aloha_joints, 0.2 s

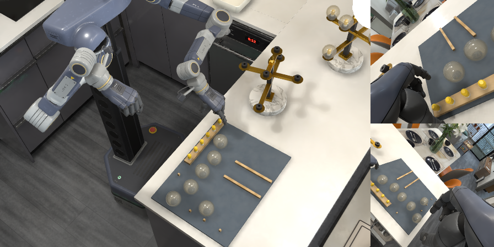R joints 90 90 -36 108 101 -105 12, 343 -372 411, 0 0 -100, 99 15 0, 24, tips 15 20 125, 15 74 126, 6 44 75, -10 40 66, -21 40 59. L joints 3 67 -86 87 30 -85 80, 490 -76 101, 0 0 -100, -100 6 0, 68, tips 15 10 124, 16 -101 124, 6 -43 75, -10 -40 66, -22 -39 60. Torso joints 704. Base. Camera 1045 -1074 1614, -34 49 -80, 87 48 -8
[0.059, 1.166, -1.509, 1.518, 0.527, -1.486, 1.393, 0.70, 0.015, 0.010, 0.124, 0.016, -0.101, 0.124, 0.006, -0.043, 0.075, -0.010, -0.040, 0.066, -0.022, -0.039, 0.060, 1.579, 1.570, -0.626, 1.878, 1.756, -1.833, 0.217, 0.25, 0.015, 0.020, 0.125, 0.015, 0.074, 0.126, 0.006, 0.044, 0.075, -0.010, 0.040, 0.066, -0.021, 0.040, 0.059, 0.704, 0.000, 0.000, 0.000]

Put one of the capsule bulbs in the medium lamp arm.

[0.056, 1.153, -1.516, 1.508, 0.514, -1.474, 1.396, 0.50, 0.015, -0.003, 0.125, 0.016, -0.085, 0.125, 0.006, -0.044, 0.075, -0.010, -0.040, 0.065, -0.021, -0.039, 0.060, 1.579, 1.569, -0.625, 1.879, 1.755, -1.832, 0.217, 0.25, 0.016, 0.020, 0.124, 0.014, 0.074, 0.126, 0.006, 0.044, 0.075, -0.010, 0.040, 0.066, -0.021, 0.040, 0.059, 0.704, 0.000, 0.000, 0.000]
